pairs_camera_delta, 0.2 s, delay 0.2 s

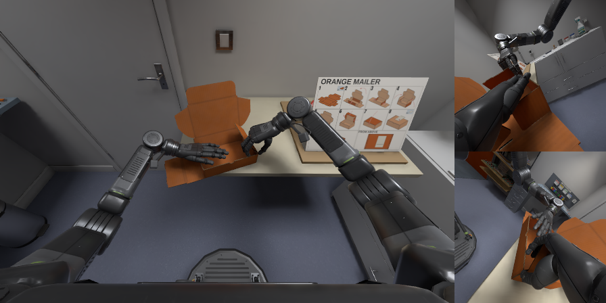R 108 3 634, -13 64 76, -98 2 -18, 35, tips 15 23 124, 24 72 124, 7 74 125, -10 42 59, -21 41 54. L -86 66 660, 48 66 58, -88 38 29, 30, tips 56 -104 74, 27 -144 97, 4 -154 102, -17 -142 101, -40 -122 86. Base. Camera 1446, 0 -64 -76

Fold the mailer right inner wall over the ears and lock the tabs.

R: position x=+4 y=+16 z=+19 rotation rx=-0.4 ry=+2.3 rz=-1.5 grip=-15 thumb thumb_x=+0 thumb_y=+6 thumb_z=-1 index index_x=-1 index_y=-5 index_z=+1 middle middle_x=-1 middle_y=-2 middle_z=+0 ring ring_x=-1 ring_y=+1 ring_z=-2 little little_x=+0 little_y=+0 little_z=-2 | L: position x=+0 y=-2 z=+3 thumb thumb_x=+0 thumb_y=+0 thumb_z=+0 index index_x=+0 index_y=+0 index_z=+0 middle middle_x=+0 middle_y=+1 middle_z=+1 ring ring_x=-1 ring_y=-3 ring_z=-4 little little_x=+0 little_y=+0 little_z=-1 | base forward=+0 left=+0 turn_left=+0.0
